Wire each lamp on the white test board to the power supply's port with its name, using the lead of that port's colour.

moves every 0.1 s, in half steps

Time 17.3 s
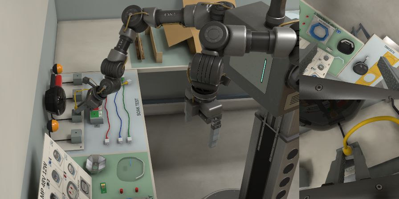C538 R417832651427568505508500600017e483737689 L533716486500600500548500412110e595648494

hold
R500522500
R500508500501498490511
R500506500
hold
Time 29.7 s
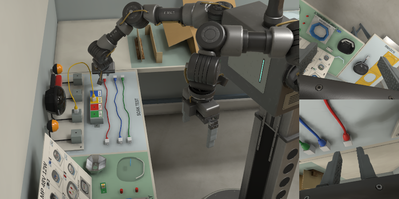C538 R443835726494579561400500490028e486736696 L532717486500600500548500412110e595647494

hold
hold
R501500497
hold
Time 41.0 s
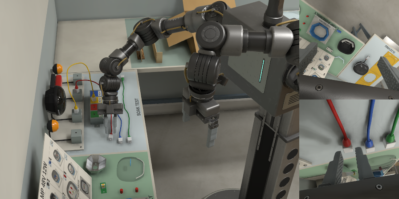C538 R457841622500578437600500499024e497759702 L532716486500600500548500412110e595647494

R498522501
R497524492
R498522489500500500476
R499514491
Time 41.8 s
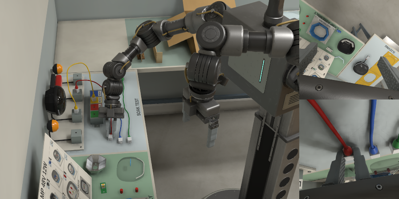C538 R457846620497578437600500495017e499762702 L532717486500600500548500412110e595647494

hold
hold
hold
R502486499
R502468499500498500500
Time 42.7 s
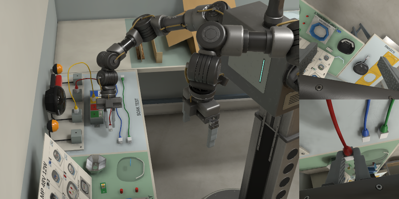C538 R457832623511578438598501518017e495755703 L532716486500600500548500412110e595647494

R499450543502410499500
R500460552504406500500
R498468556513410508500e435418378
R495474558523414521500e454410406
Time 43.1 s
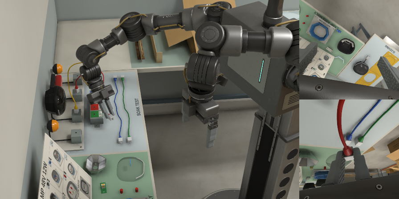C538 R457825633541581458571501570017e482742683 L531717486500600500548500412110e595647494

R496484560531422537500e476418470
R499492558533428550500e494434523
R500496555528432558500
R498498552521436562500
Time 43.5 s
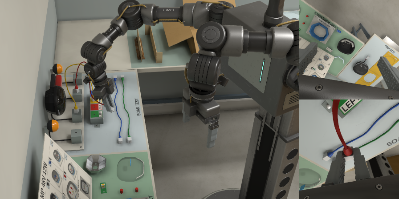C538 R457823643522597493529501596017e480728684 L532717486500600500548500412110e595647494

R497498554517446570500
R495498558512458578500
R490500559509474584500
R485502557506488587500
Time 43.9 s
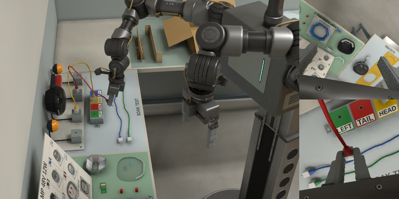C538 R455824655470596501504500600017e487725703 L532717486500600500548500412110e595647493

R480502546503496574500
R478504533502500554500
R476506522501500542500e533534540
R477508520500500540500e538538540
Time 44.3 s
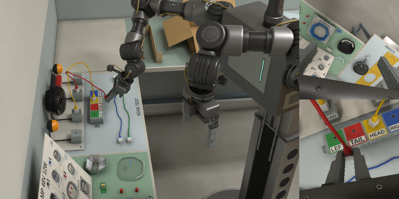C538 R451824661438578502503500600017e494731714 L532717486500600500548500412110e595647494

R469510522501500538500
R451516524501500535500
R439518520500500526500
R441518512501500516500
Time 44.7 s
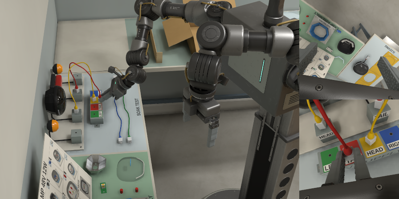C538 R442827665423564503504500600017e498737717 L532716486500600500548500412110e595647494

R452516503
R464514500
R477508498
hold
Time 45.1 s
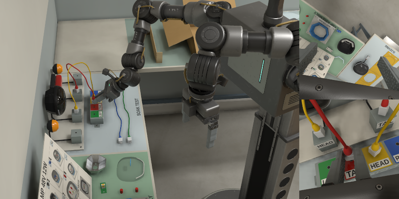C538 R435830665422563503504500600017e496739714 L532717486500600500548500412110e595647494

hold
hold
hold
hold
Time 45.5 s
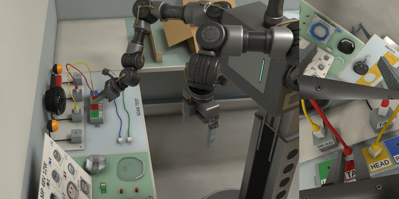C538 R435830665423563503504500600017e496739714 L532717486500600500548500412110e595647494

hold
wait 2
R500500500
R499506498
R501512497
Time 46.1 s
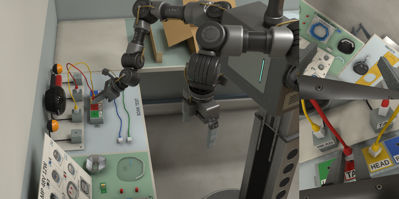C538 R435830665422563503504500600017e496739714 L532717486500600500548500412110e595647494

R501522497
R502530499
R502534499
R500534500
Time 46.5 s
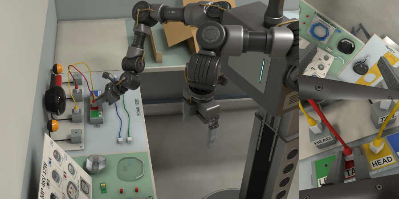C538 R435835665422563503504500600017e495742711 L532716486500600500548500412110e595647494

R500536500
R498536501
R498532501
R498536501
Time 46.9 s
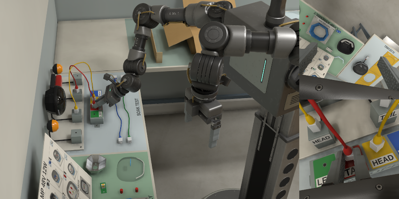C538 R435836665421561504505500600017e495744710 L533716486500600500548500412110e595647494

hold
R498534501
hold
hold
R498518501
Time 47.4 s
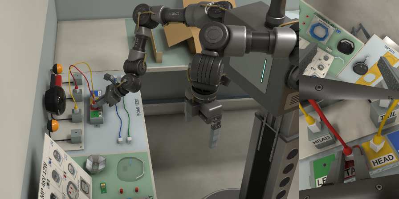C538 R435836665420560504505500600017e495744710 L533716486500600500548500412110e595648494

R500506500501496490511
R500502500500496493500
hold
hold
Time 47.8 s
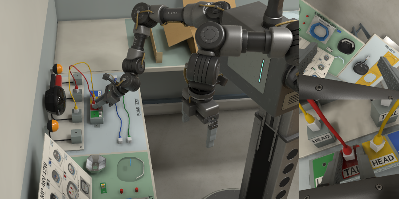C538 R435836665422563503503500600026e496743711 L531717486500600500548500412110e595648494

R503496498
R512488500
R522480500
R532470501
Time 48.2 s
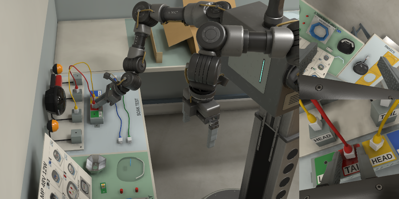C538 R437834665422563502503500600028e496742713 L532717486500600500548500412110e595647494

R541464504501500497500
R543464529500500493500
R540470562499500487500
R533482598499502477500
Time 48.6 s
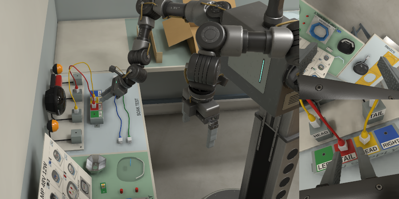C538 R445828670425567502503500600028e502736721 L532717486500600500548500412110e595647494

R528492620498510468500
R522498619495532467500
R521500606494556468500
R515498590493576474500e475486480
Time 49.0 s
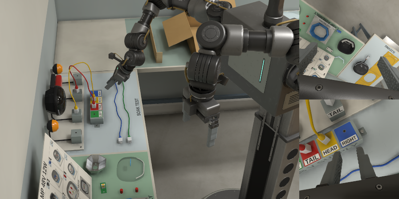C538 R450827692442580512521501598028e509728731 L532716486500600500548500412110e595647494

R514496584493586478500
R512496581493590485500
R513498582495592492500
R514502584497592495500
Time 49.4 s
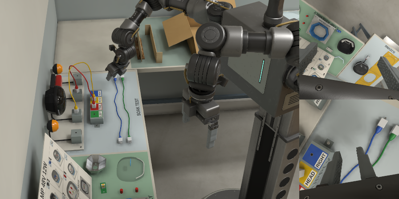C538 R453826708465587535571501570028e504727726 L532717486500600500548500412110e595648494

R516506583501590497500
R512514578502582499500
R510524567503570501500
R506534553501546502500
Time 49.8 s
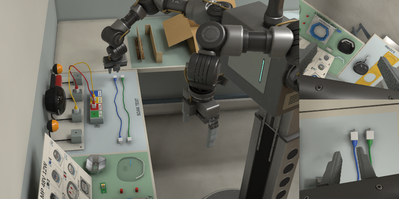C538 R455828722487588546596500527028e500730721 L532716486500600500548500412110e595648494

R503538538500524500500
R502534522500508500500
R500528512
R499516503
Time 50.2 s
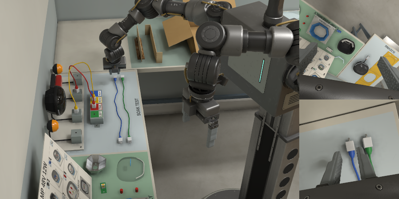C538 R456835729495587548599500511028e498734718 L532716486500600500548500412110e595648494

R500506500500500500500
hold
hold
hold
R500516504e495506492
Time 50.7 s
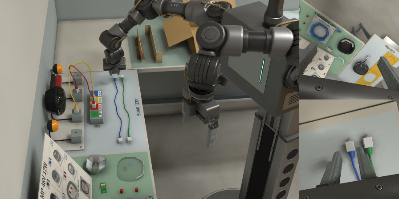C538 R456836729495587548599500511028e498734718 L532717486500600500548500412110e595648494

R501532509500502500500e489512483
R500542512e491520482
R500536514
R500530514
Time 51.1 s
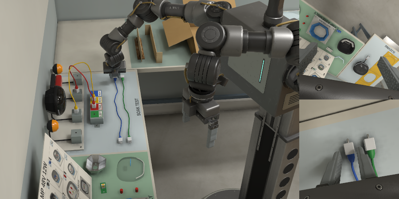C538 R456843731495587548600500510028e497737715 L532717486500600500548500412110e595647494

R500522514500500500472
R500514507
hold
hold
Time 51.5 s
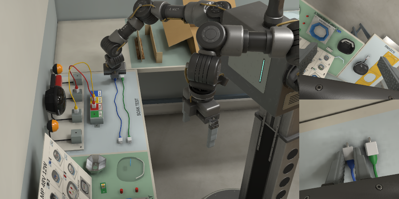C538 R456846733495587548600500510017e497739714 L532716486500600500548500412110e595647494

R500502500
hold
hold
R500488500
R500470500
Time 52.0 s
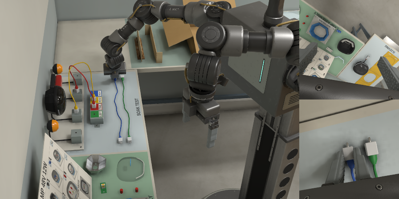C538 R456845733495587548599500510017e497739715 L532717486500600500548500412110e595648494

R496446498496506500500
R493432497486516500500
R485426491469534501500
R476432489454550503500
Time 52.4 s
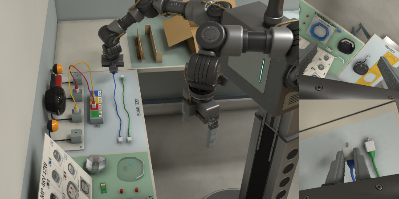C538 R455835733498590543600500503017e499732720 L532717486500600500548500412110e595647494

R466442484443562508500
R460454483440566515500
R458464479444564520500
R455468479446564528500
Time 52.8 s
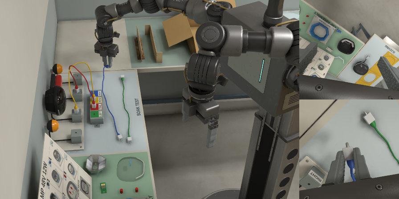C538 R448825730502600507593501462017e502729724 L532717486500600500548500412110e595647494

R454472480451566534500
R449476480452566540500
R448482482458564546500
R443488482463564550500
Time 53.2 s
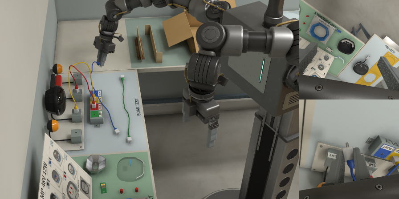C538 R437820726471593478563501423017e513726734 L532717486500600500548500412110e595647494

R443494482468566554500
R444498484472566556500
R444504487480566561500
R441512490484564560500
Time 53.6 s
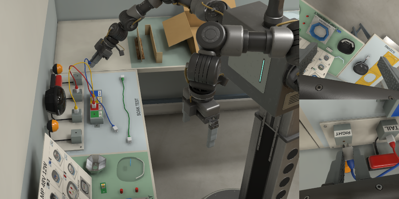C538 R426819723432571484524501403017e519726738 L532717486500600500548500412110e595647494

R439520494492554553500e461566461
R438526500497542540500e457572452
R444526498499526524500
R460526500
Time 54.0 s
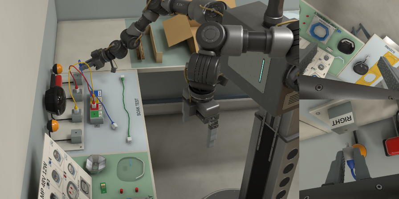C538 R414823723413550504495500400017e512738731 L532717486500600500548500412110e595647494

R471518500
R479512501
R488506500
hold
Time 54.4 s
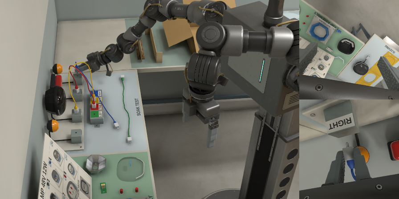C538 R409826723413548506493500400017e509743727 L532717486500600500548500412110e595647494

hold
hold
hold
R502504499
R502508496
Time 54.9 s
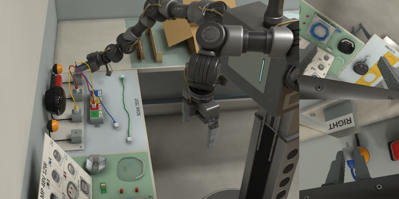C538 R409826723413548506493500400017e509743727 L532717486500600500548500412110e595647494

R502518496
R501528497
R500534500
R502534499
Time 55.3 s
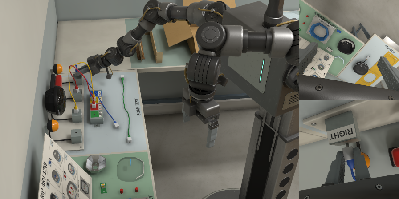C538 R409830723413548506493500400017e508747724 L532717486500600500548500412110e595647494

R502536499
R499540498501500497500
R499542498
R499538498
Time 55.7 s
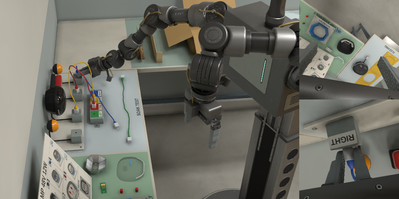C538 R409832723411545507493500400017e508751722 L533717485500600500548500412110e595647494

R499540498
R499542498
hold
hold
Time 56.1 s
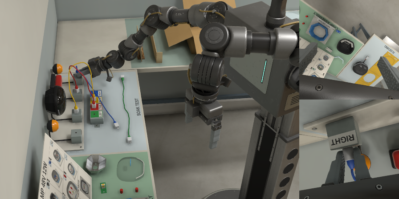C538 R409832723411545507492500400017e508752722 L534717485500600500548501412110e595647494

R499526498
R499514498501498490511
R499510498
hold
